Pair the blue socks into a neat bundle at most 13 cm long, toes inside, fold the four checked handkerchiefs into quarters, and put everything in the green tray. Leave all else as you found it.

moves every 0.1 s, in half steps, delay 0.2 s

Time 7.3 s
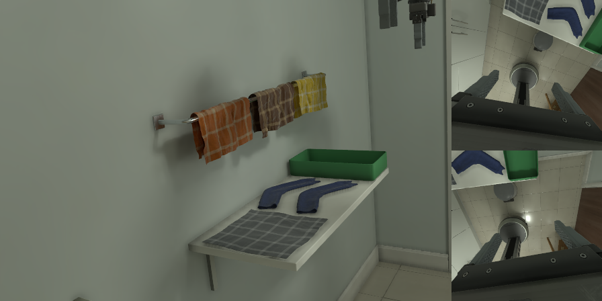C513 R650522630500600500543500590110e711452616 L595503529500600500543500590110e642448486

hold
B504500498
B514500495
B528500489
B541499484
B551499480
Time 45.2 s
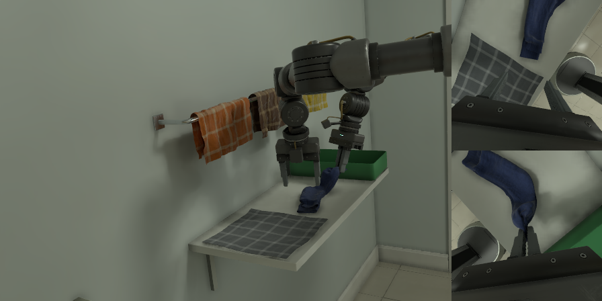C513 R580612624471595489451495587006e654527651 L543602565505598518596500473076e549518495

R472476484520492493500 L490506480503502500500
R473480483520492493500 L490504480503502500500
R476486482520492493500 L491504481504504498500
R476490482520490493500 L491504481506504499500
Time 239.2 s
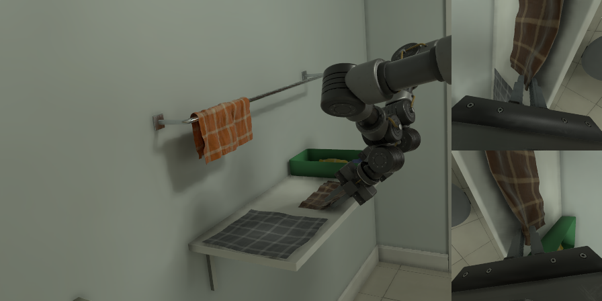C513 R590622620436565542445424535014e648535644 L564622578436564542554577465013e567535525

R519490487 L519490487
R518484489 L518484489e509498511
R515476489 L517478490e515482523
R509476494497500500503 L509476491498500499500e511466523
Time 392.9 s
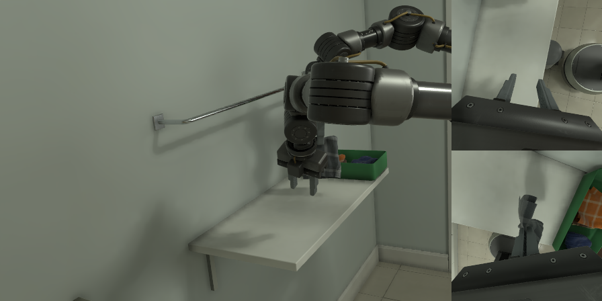C513 R566584613491599507501493600003e634504616 L541596539503588548581526448043e549524445

R513490547511476505500e532478528
R514490545512478507500e531478525
R514490545512478507500e530480527
R514490545511478505500
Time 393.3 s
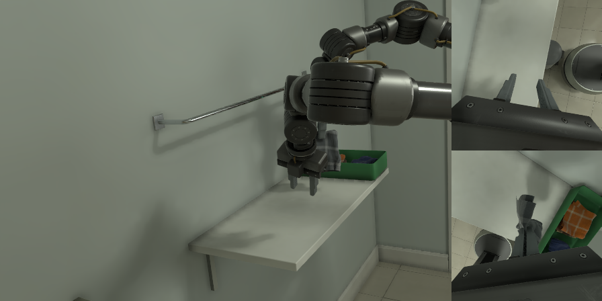C513 R568582623486598511484487598003e640500622 L541596539503588548581526448043e549524445

R513492547511476505500
R511492545511476505500
R513492547511478505500
R513494544511478505500e532504538
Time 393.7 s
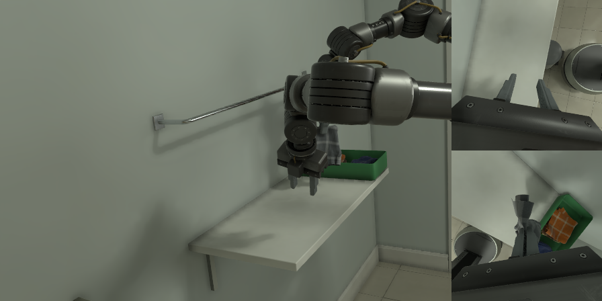C513 R571580632479597516469478593003e646498628 L541596539503588548581526448043e549524445

R513496547511478505500
R512496548512476507500
R510496547512476507500
R510496544512478507500e534508535
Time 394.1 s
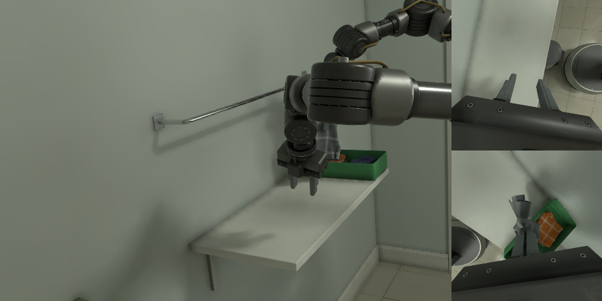C513 R573579642473594519456470585003e653498636 L541596539503588548581526448043e549524445

R509498549514480508500e535516538
R510500551514480508500e536514536
R510502554516482509500
R510502554516482509500
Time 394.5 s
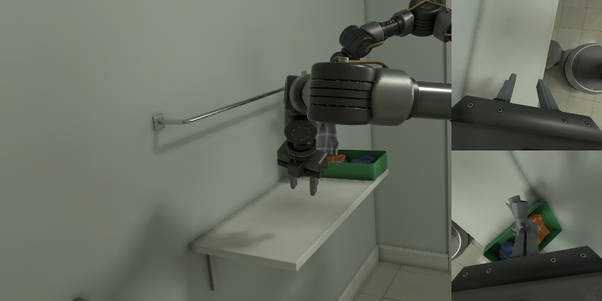C513 R575579650466591523447461575003e658500641 L541596538503588548581526448043e549524445

R510504554516482509500e537518534
R507504555517482507500e536530539
R503506554519482509500e535538540
R501506553517482510500e535538538
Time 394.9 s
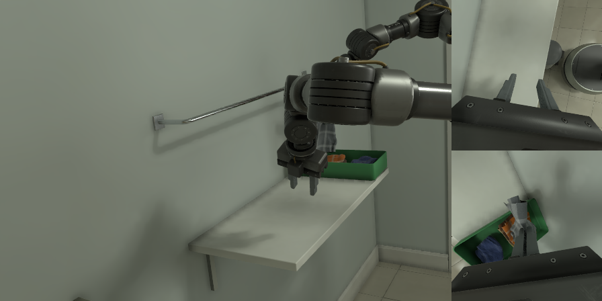C513 R577579661457586527440450563003e666502648 L541595539503588548581526448043e549524445

R496506549517482510500e532532531
R493508544516482509500e527528524
R486510539513486512500e519524519
R482516539509492514500
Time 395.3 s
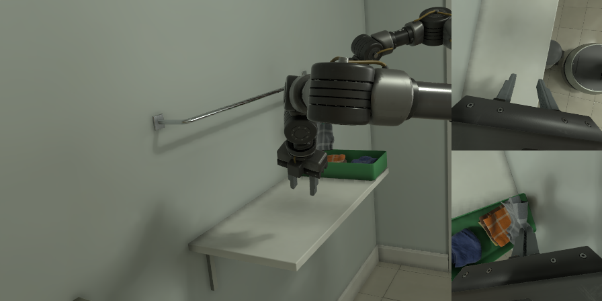C513 R577581673447579531436439546003e673511656 L541595539503588548581526448043e549524445

R476520540508494516500
R472524539505496516500
R472526534505496516500
R474524528505498514500
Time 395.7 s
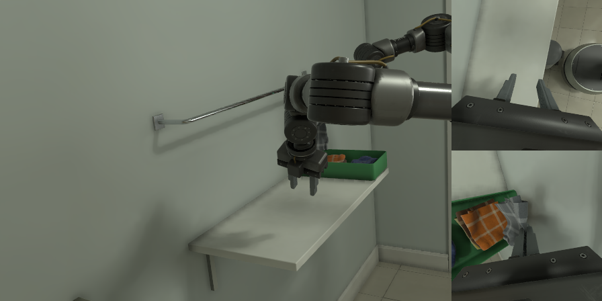C513 R573584681438571533440430538003e675517659 L541596539503588548581526448043e549524445

R480518520503498510500
R486510512502498507500
R492504504
hold
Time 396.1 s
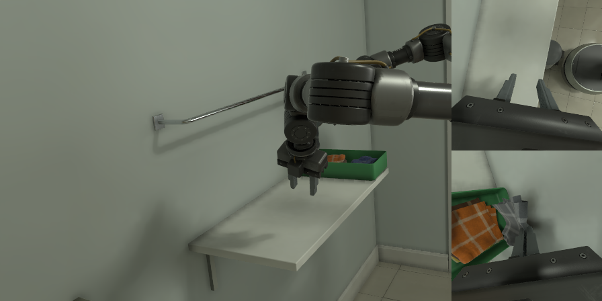C513 R568589687432565533445424535003e674523661 L541596539503588548581526448043e549524445

hold
hold
hold
hold
hold
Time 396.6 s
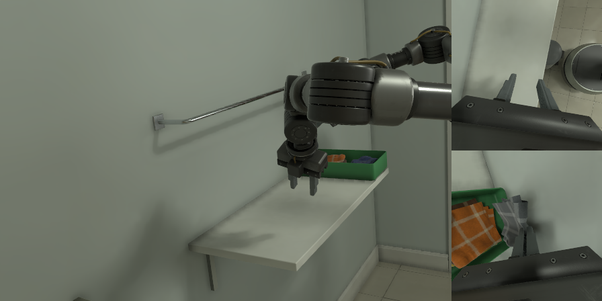C513 R567589687431564533446424535003e674524661 L541596539503588548581526448043e549524445

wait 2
R496504502
R492508504502502501500
R492514504504502501500
R493516502504502501500
R496524499503502502500
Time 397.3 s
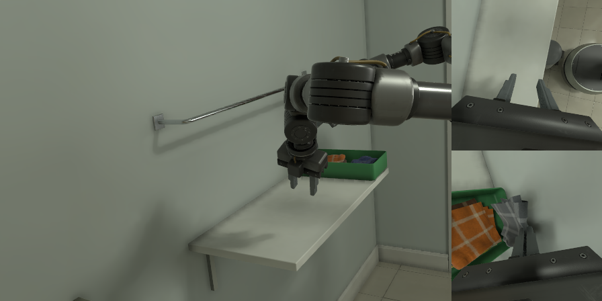C513 R566590687431564534446423535003e673525661 L541595539503588548581526448043e549524445

R500528497503504502500
R506524492503502502500
R510516490504502501500
R518510486e516512509
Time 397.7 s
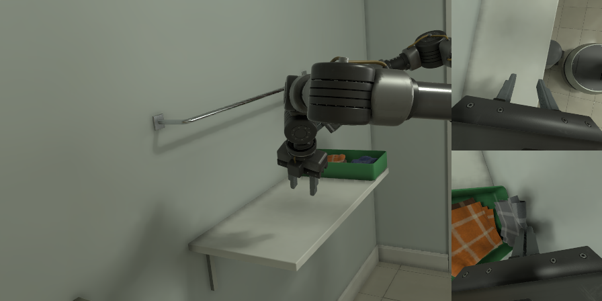C513 R565596687431562537448422534003e672528661 L541596539503588548581526448043e549524445

R525506483
R529506481500502500500
R526506482501502498500
R525508483
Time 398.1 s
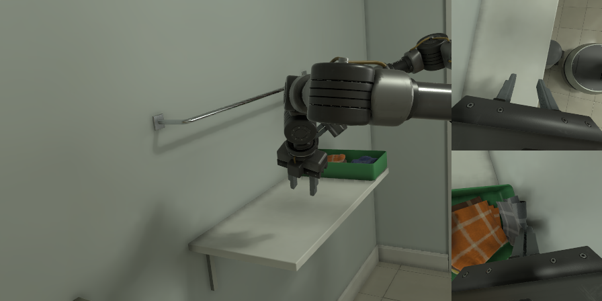C513 R569598684431562539448421533003e676530663 L541596539503588548581526448043e549524445

R523510482
R523510482500502497500
R525512483
R523512485
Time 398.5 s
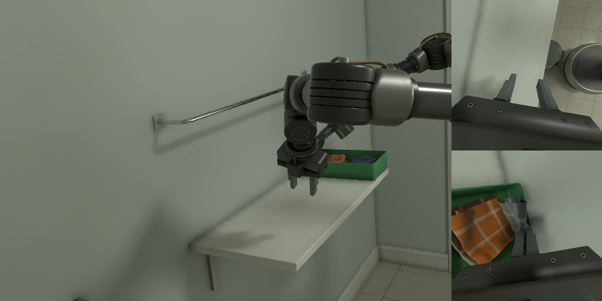C513 R574600680433562540447422533003e678530664 L541596539503588548581526448043e549524445

R523514485500500497500
R522516486
R522518486500502497500
R521520488499502494500
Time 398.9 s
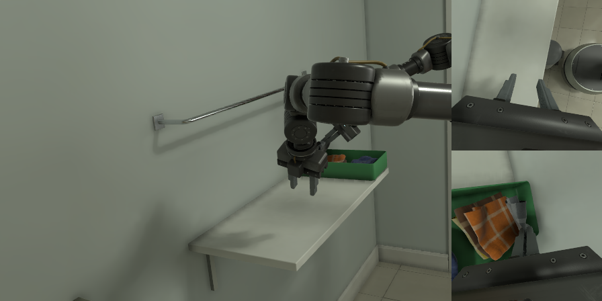C513 R579602677434564540446423534003e681530665 L541596539503588548581526448043e549524445

R519520487
R519520487498500496500
R518522489498502496500e500500500
R517524490498500496500
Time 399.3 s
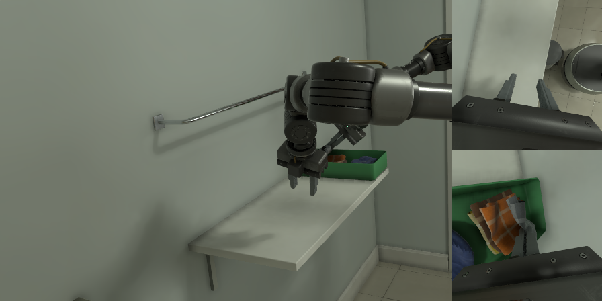C513 R583606675436566540445424535003e682532665 L541596539503588548581526448043e549524445

R515524489498500496500
R514524491498500496500
R510520493498500496500
R508516496
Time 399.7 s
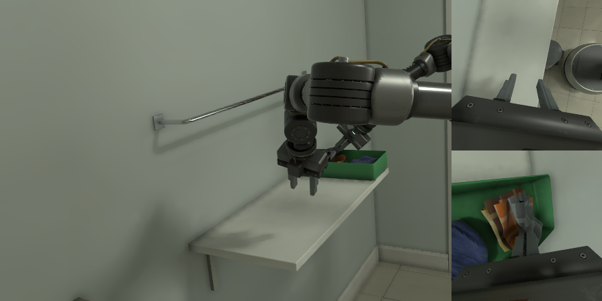C513 R586611673438568540443426537003e682532665 L541596539503588548581526448043e549524445

R505510496
hold
hold
hold
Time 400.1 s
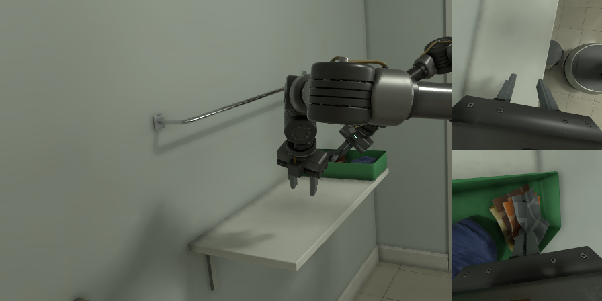C513 R588614672439569539442428537003e682534665 L541596539503588548581526448043e549524445

R500500500498500499511
hold
hold
hold
hold
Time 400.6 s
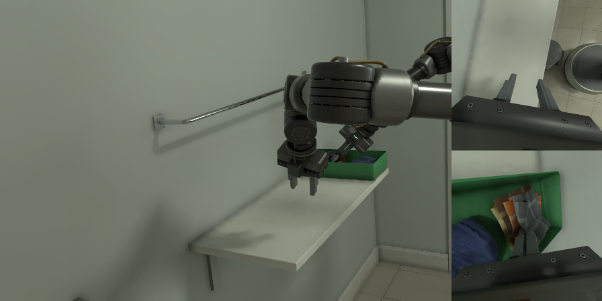C513 R588614672440570538441429538014e682534665 L541596539503588548581526448043e549524445

R501498498
R504496498
R509492494
R514488491
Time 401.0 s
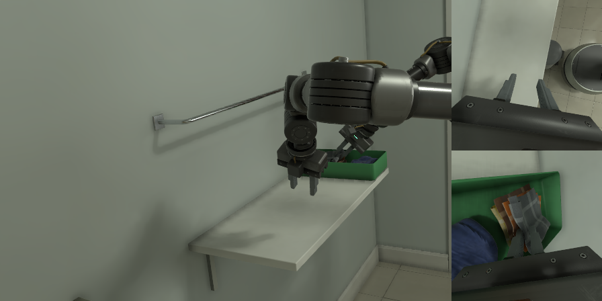C513 R588614671440570538441428538014e682534665 L541596539503588548581526448043e549524445

R521482488
R526478484
R527474483
R525470483498500496500e511470498
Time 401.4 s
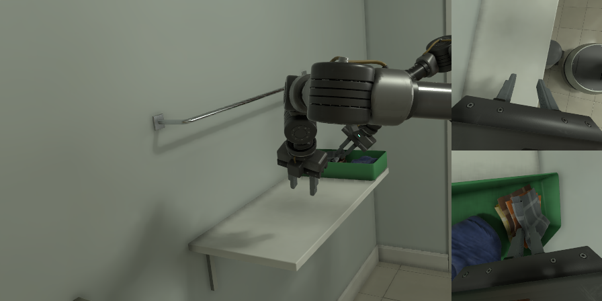C513 R592611670440570539441428538014e686532666 L541596539503588548581526448043e549524445

R521468485494500488500e500460493
R515464486490500483500e491454489
R508460489487500481500e488454486
R501456496487500481500e485454484
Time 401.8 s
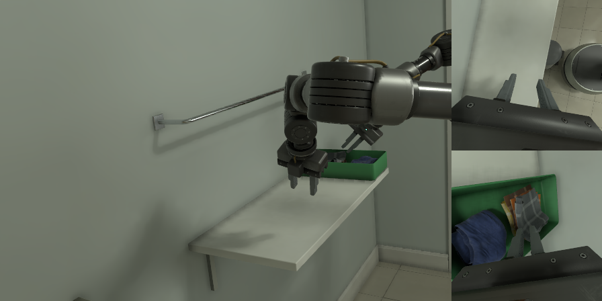C513 R597605666443574536438432540014e687525665 L541596539503588548581526448043e549524445

R496454499488500479500
R496462499490500483500
R497480498
hold
